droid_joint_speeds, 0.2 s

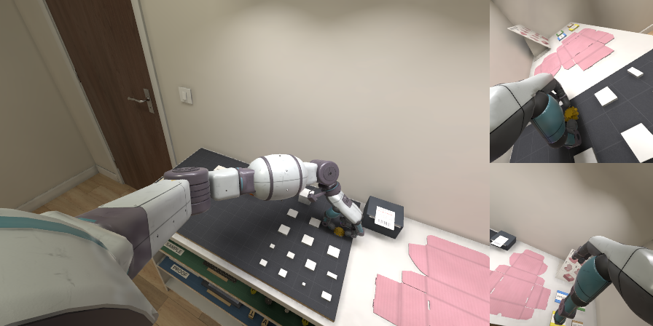R joints 80 70 -32 111 -107 94 -150, 631 -441 534, 0 0 -100, 100 0 0, 119, tips 21 -14 152, 30 130 154, 6 130 155. L joints 68 33 -65 72 91 -60 -56, 756 108 22, 0 0 -100, -16 99 0, 19, tips 24 -30 133, 26 -85 135, 8 -54 93. Torso joints 532. Base. Head 39 37. Camera 141 55 723, 62 51 -60, 63 -77 0

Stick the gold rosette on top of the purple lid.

[0.00, 0.00, 0.00, 0.00, 0.00, 0.00, 0.00, 0.00, 0.000, 0.000, 0.000, 0.000, 0.000, 0.000, 0.000, 0.000, 0.000, 0.00, 0.00, 0.00, 0.00, 0.00, 0.00, 0.00, 0.83, 0.000, 0.019, 0.001, -0.003, -0.001, 0.000, 0.000, 0.000, 0.000, 0.000, 0.000, 0.000, 0.00, 0.00, 0.00]
